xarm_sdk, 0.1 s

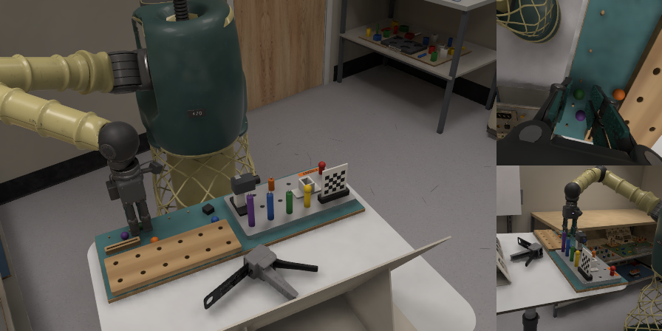R 660 -185 38, 0 -1 -100, 97 22 0, 34. Camera 1524 -30 785, -80 11 -59, 18 98 -6
arm.set_servo_cartesian([659.7, -185.5, 37.7, -179.7, 0.4, 102.8])
arm.set_gripper_position(255)

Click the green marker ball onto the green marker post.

arm.set_servo_cartesian([659.0, -186.2, 32.4, -179.9, 0.4, 102.9])
